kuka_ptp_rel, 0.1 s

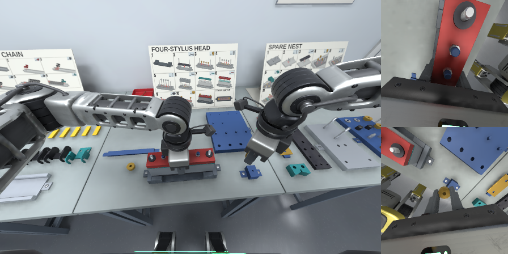R joints 117 51 -119 136 -84 73 -151, 301 -174 982, 0 0 -100, 78 -63 0, 25. L joints 78 23 -91 121 78 -91 13, 308 31 924, 0 0 -100, -100 -9 0, 44. Torso joints 436. Base. Head 0 48. Camera 119 0 1307, 67 0 -74, 0 -100 0

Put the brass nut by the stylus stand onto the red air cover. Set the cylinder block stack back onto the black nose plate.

R: PTP_REL {A1 0.00, A2 -0.02, A3 0.02, A4 -0.06, A5 0.04, A6 0.01, A7 -0.04}
R: GRIP(0.0)
L: PTP_REL {A1 -0.48, A2 0.00, A3 -0.42, A4 -0.29, A5 -0.67, A6 0.39, A7 -0.21}
L: GRIP(56.0)
